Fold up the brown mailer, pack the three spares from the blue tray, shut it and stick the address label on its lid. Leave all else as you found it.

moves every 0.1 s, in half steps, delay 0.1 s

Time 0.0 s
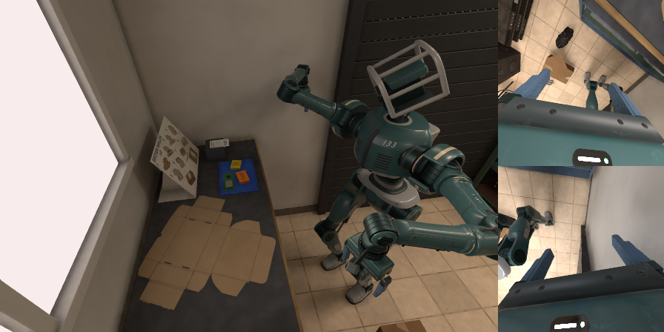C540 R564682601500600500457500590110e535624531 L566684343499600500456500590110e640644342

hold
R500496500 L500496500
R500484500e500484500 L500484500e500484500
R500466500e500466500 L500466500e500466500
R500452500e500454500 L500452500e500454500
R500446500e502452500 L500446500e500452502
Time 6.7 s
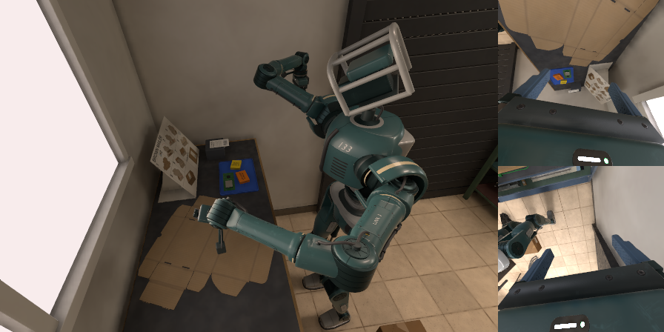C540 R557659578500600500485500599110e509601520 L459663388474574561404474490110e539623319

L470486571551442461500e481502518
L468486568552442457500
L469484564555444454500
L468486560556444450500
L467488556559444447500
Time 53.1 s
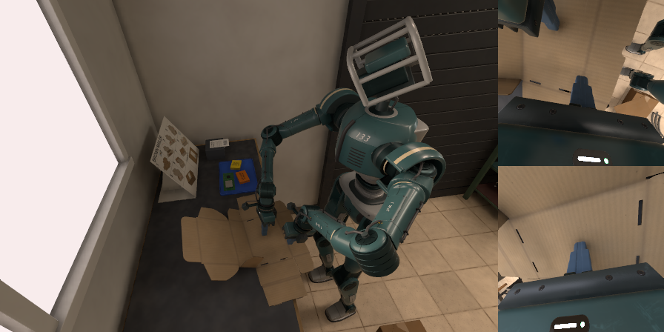C540 R499734417491597476474521594000e514666502 L531727403473595514595523523000e559638331

L589560531492498500500
L546578524491498510500e498604526
L499578512492498516500e506596524
L467556502493500519500e505560520
L464500495497500514500e497504505
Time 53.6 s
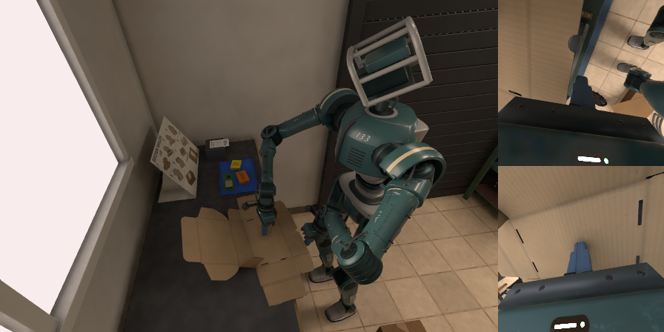C540 R499734417491597476474521594000e514666502 L542743408466594506592532523000e557656337

L473446491
L456414485501500496500
L434410477503500488500
L407430468505500481500
R500538502502500499500 L402456465508500477500
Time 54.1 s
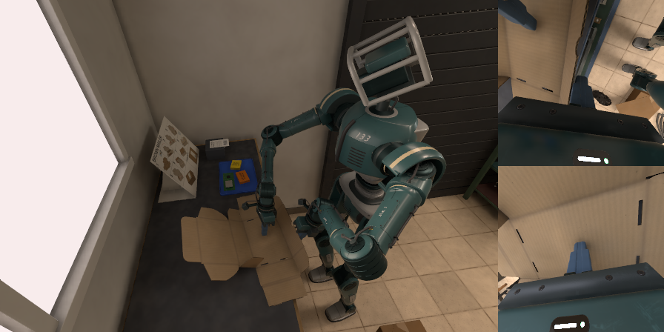C540 R499734417491597476474521594000e514666502 L529726404469595507593528522000e557642334

L442476467508500485500
L497490464506500500500e533478469
L546512450502500509500
R501538502 L567530432502502509500
L561530414e614524432
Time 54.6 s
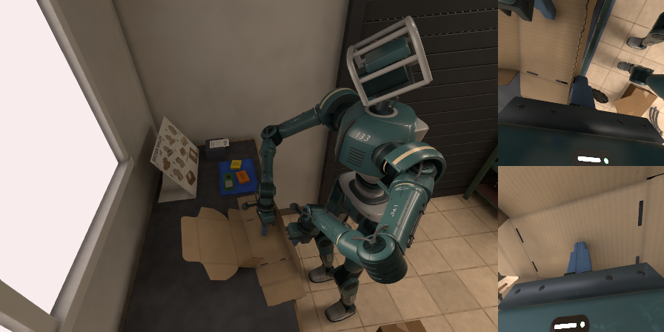C540 R499734416491597476474521594000e514665502 L532726393472595511594525523000e568639325

L534518405502500499500e620514440
L491500421501498494500e577498466
L452482453502500490500
L427474494502500490500
L421474528502500490500
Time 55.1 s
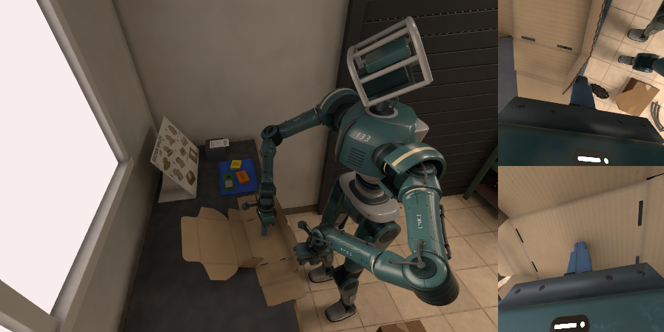C540 R499734416491597476474521594000e514666502 L530726378475596512595521523000e583639317

L431486555502500490500
L449500572503500488500
L476518580
L499530578501500496500
L517534562e461522533
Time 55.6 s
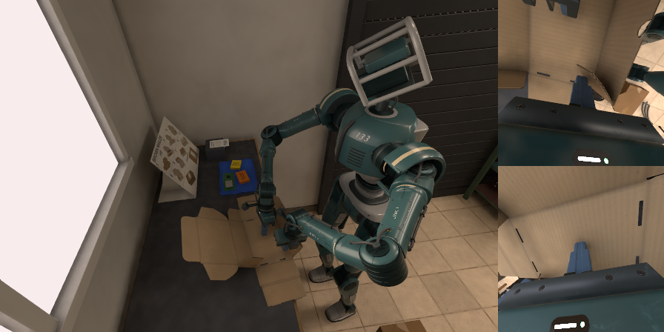C540 R499734416491597476474521594000e514666502 L519726397483598514596513523000e561641330

L525528539502496499500
L513506516505482497500
L490484499507466496500
L473468491510450492500
L468468488513438491500
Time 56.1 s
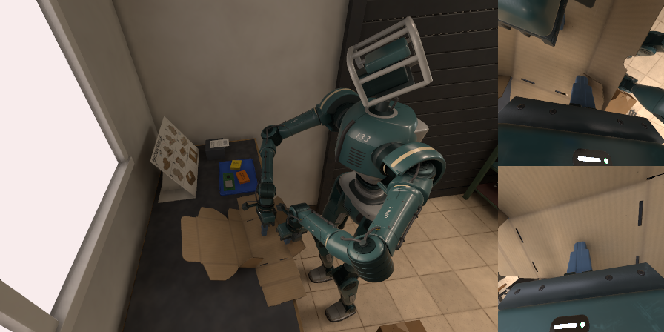C540 R499734416491597476474521594000e514666502 L521726402483597515591510540000e559643332

L466478487513432489500e503494497
L464494487513432489500
L462506488513432489500
L466514487515432489500
L467518485515432491500
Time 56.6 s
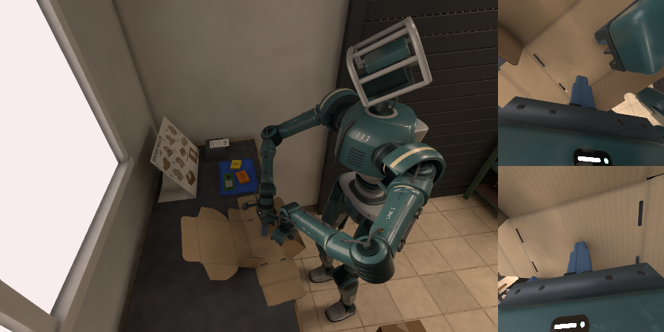C540 R499734416491597476474521594000e514666502 L512723399483597516546493589000e560644331

L467518485515432491500
L466520487515432489500e496516507
L468524488513434489500
L474542489510448492500
L479558493508464494500
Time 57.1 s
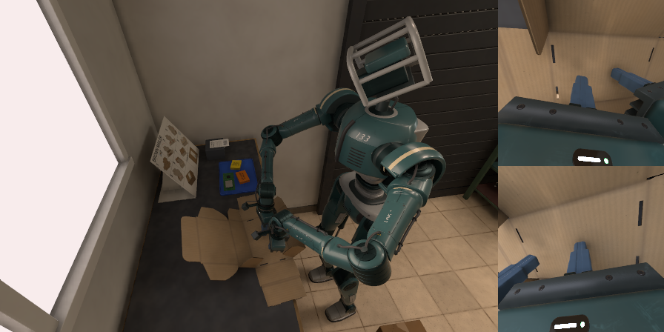C540 R499734416491597476474521594000e514666502 L504729395481597517489480597000e560650333

L489552495505480497500
L495536497
hold
L497528497
hold
hold
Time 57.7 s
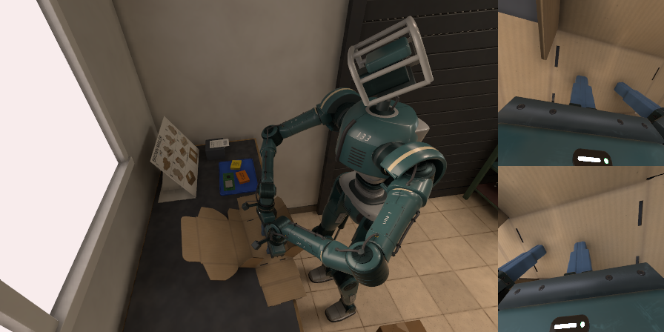C540 R499734416490597476474521594000e514666502 L503733395480596518479478595000e560653334

R501512519504486501500
R503484538505470505500
R507450564508454510500
R511422571505442514500
R532444578508436517500e496446580 L497528497
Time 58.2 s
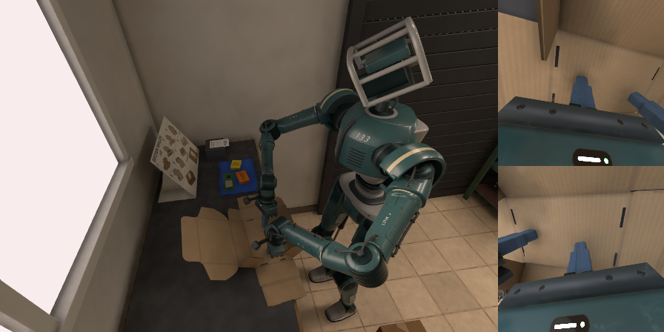C540 R501725427491597477445514583000e512659513 L503733395481596518479478595000e560653333

R552476581510432517500e506460576
R563498584510432517500e514472576
R567506585510432517500
R570508584510432517500
R567510579510432517500
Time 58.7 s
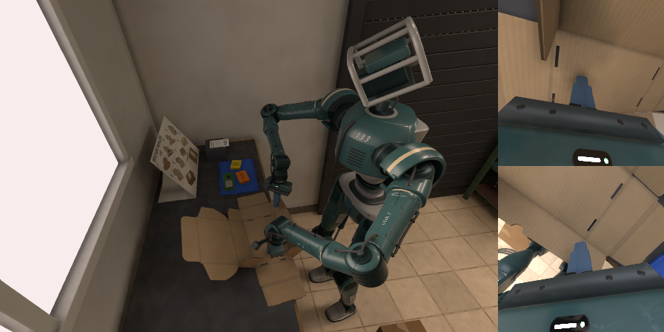C540 R518722449488597478407496535000e516651533 L503733395481596518479478595000e560653333

R553520567510432517500
R533534550510434519500
R499550520510444519500
R468554498506456518500e492504483
R442524483503476511500e485488480
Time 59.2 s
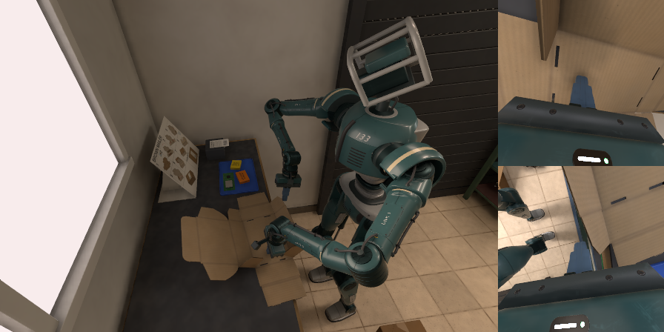C540 R524731459483596478404478482000e519651540 L503733395481596518479478595000e560653333

R432484477501492502500
R429466455501500496500
R442468434502502490500
R471480410501500488500
R491494403503502488500
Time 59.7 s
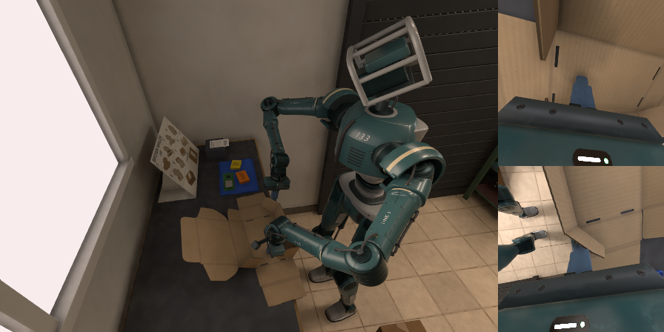C540 R511724448486597479404481477000e513645529 L503733395481597518479478595000e560653333

R510516410502502490500
R524532420500500494500
R532542446499500496500e494530441
R528538472
R498506491
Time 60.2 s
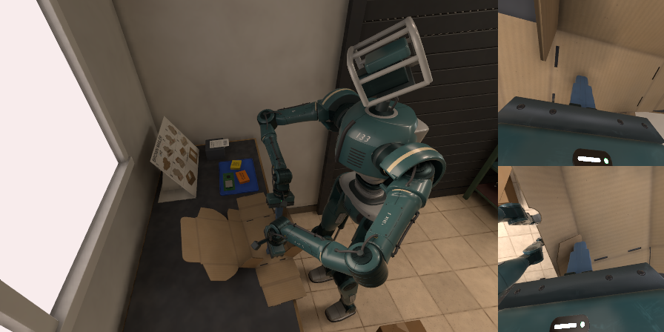C540 R517730431490598480404486478000e510651512 L503733395481596518479478595000e560653333

R466476496
R429450503
R410442512500500502500
R395454525499500506500
R388474534498500508500e504474534
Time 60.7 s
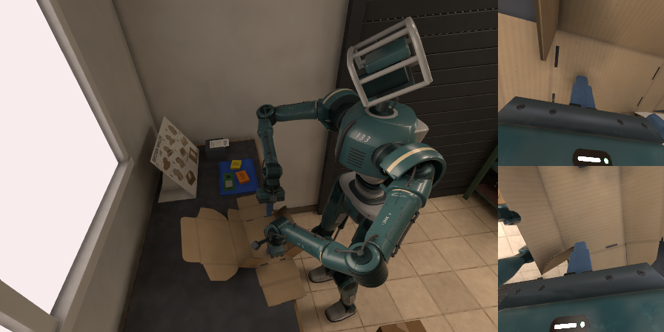C540 R503720433489597479404484477000e509646515 L503733395481596518479478595000e560653333

R385486537498502508500e504482526
R384494535499500506500e504494517
R382504528497500505500e502506507
R381516522497500505500e500514492
R383522516495500505500e496522474
